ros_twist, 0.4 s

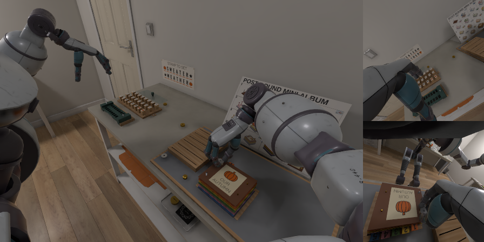R 680 -106 871, -2 1 -100, -88 48 2, 12, tips 17 42 152, 34 74 154, 7 75 154. L 490 526 1084, 0 0 -100, -100 0 0, 119, tips 21 14 152, 30 -130 154, 6 -130 154. Base. Camera 279 -374 1353, 53 65 -55, 76 -65 -3

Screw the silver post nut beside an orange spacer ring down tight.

right_twist: {linear: {x: 0.002, y: -0.003, z: 0.000}, angular: {x: 0.01, y: 0.01, z: -0.26}}
right_gripper: {position: 0.000}
right_thumb: {thumb_x: 0.004, thumb_y: -0.003, thumb_z: 0.002}
right_index: {index_x: 0.000, index_y: 0.000, index_z: 0.000}
right_middle: {middle_x: 0.000, middle_y: 0.000, middle_z: 0.000}
left_twist: {linear: {x: 0.000, y: 0.000, z: 0.000}, angular: {x: 0.00, y: 0.00, z: 0.00}}
left_gripper: {position: 0.119}
left_thumb: {thumb_x: 0.000, thumb_y: 0.000, thumb_z: 0.000}
left_index: {index_x: 0.000, index_y: 0.000, index_z: 0.000}
left_middle: {middle_x: 0.000, middle_y: 0.000, middle_z: 0.000}
cmd_vel: {linear: {x: 0.000, y: 0.000}, angular: {z: 0.000}}
